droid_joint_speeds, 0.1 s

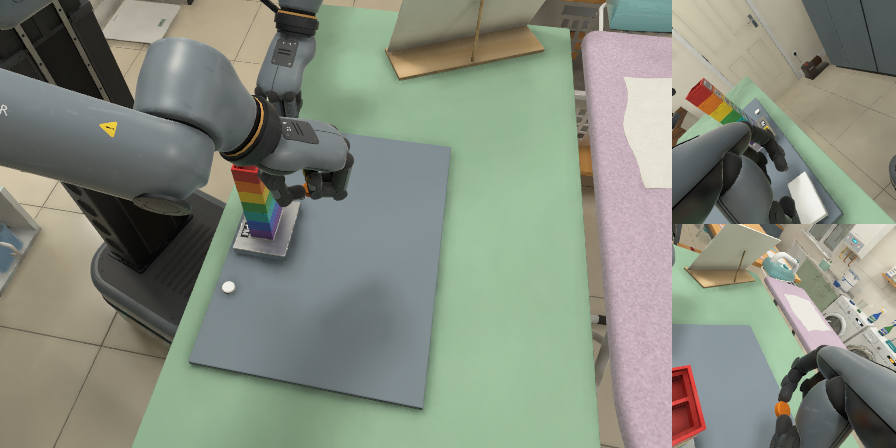R joints 105 67 -123 97 -47 23 145, 578 -110 189, 3 -4 -100, 60 80 -2, 5, tips 17 30 107, 25 59 109, 6 44 68, -13 42 59. L joints 18 58 -46 135 59 -58 -14, 391 71 67, 1 0 -100, -21 98 0, 15, tips 17 -24 108, 26 -68 109, 6 -44 75, -13 -40 66. Torso joints 726. Base. Camera 800 -403 674, -30 46 -83, 86 52 -2

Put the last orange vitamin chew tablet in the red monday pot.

[0.31, 0.38, 0.02, 0.61, -0.16, 0.21, -0.06, 1.00, 0.000, 0.000, 0.000, 0.000, 0.000, 0.000, 0.000, 0.000, 0.000, 0.000, 0.000, 0.000, 0.00, 0.00, 0.00, 0.00, 0.00, 0.00, 0.00, 0.84, 0.000, 0.000, 0.000, 0.000, 0.000, 0.000, 0.000, 0.000, 0.000, 0.000, 0.000, 0.000, 0.000, 0.000, 0.000, 0.00]
